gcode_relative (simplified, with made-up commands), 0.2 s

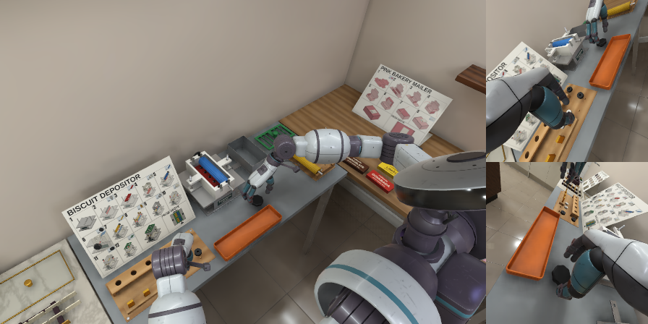R 612 -96 919, 0 -1 -100, 22 98 -1, 72, tips 21 12 153, 34 105 155, 9 105 155. L 523 332 993, 1 0 -100, -79 61 0, 11, tips 21 -36 153, 23 -80 155, 9 -54 93. Base. Camera 27 564 2052, 50 -47 -73, -66 -75 4

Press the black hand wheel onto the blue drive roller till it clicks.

T1 G91 G1 X2.1 Y-0.7 Z-10.2 A0.0 B0.0 C0.0 S72.4
T2 G91 G1 X0.0 Y0.0 Z0.0 A0.0 B0.0 C0.0 S11.2
